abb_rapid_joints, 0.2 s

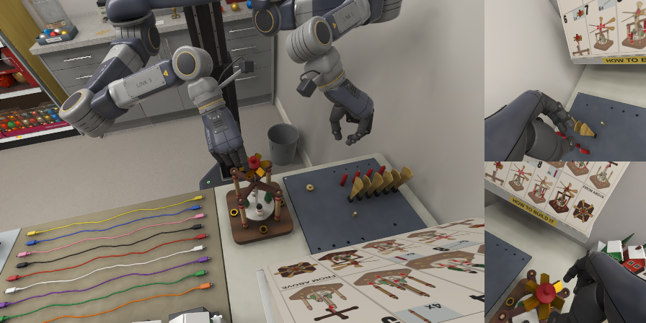R joints 20 80 -73 100 52 -86 76, 503 19 280, -4 24 -97, 100 4 -4, 32, tips 15 14 124, 15 78 125, 6 44 73, -10 40 66, -21 39 59. L joints 46 101 -87 99 64 -101 102, 520 269 298, 2 1 -100, -60 -80 -2, 10, tips 15 -34 124, 24 -59 126, 7 -60 125, -10 -40 67, -21 -40 60. Torso joints 618. Base. Camera 883 -16 708, -65 5 -76, 19 98 -9
T_ROB_R: MoveAbsJ [20.3,80.1,-73.1,99.7,52.2,-85.9,75.7], vmax, fine, tool0;
T_ROB_R: g_MoveTo 32.3;
T_ROB_R: Set_thumb [15.1,13.7,124.4];
T_ROB_R: Set_index [15.3,78.4,125.3];
T_ROB_R: Set_middle [6.1,43.7,73.5];
T_ROB_R: Set_ring [-10.1,40.2,66.2];
T_ROB_R: Set_little [-20.9,38.8,59.5];
T_ROB_L: MoveAbsJ [46.1,100.9,-86.5,99.1,63.9,-101.2,102.4], vmax, fine, tool0;
T_ROB_L: g_MoveTo 10.3;
T_ROB_L: Set_thumb [14.9,-34.1,124.4];
T_ROB_L: Set_index [23.7,-59.1,125.8];
T_ROB_L: Set_middle [6.7,-59.7,125.3];
T_ROB_L: Set_ring [-9.8,-40.1,66.6];
T_ROB_L: Set_little [-21.0,-39.5,59.7];
Set_torso [617.8];
Set_base [0.0,0.0,0.0];

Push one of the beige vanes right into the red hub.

T_ROB_R: MoveAbsJ [16.9,78.7,-74.0,98.4,49.4,-86.3,82.0], vmax, fine, tool0;
T_ROB_R: g_MoveTo 33.5;
T_ROB_R: Set_thumb [15.1,13.2,124.5];
T_ROB_R: Set_index [15.3,80.2,125.3];
T_ROB_R: Set_middle [6.0,43.7,73.6];
T_ROB_R: Set_ring [-9.9,40.3,66.1];
T_ROB_R: Set_little [-21.0,39.2,59.5];
T_ROB_L: MoveAbsJ [51.0,100.6,-87.4,95.3,63.3,-100.6,101.7], vmax, fine, tool0;
T_ROB_L: Set_thumb [15.0,-34.4,124.8];
T_ROB_L: Set_index [23.7,-58.5,125.3];
T_ROB_L: Set_middle [6.2,-59.3,124.8];
T_ROB_L: Set_ring [-9.8,-40.1,65.8];
T_ROB_L: Set_little [-20.7,-39.5,59.8];
Set_base [-0.1,-0.1,0.0];
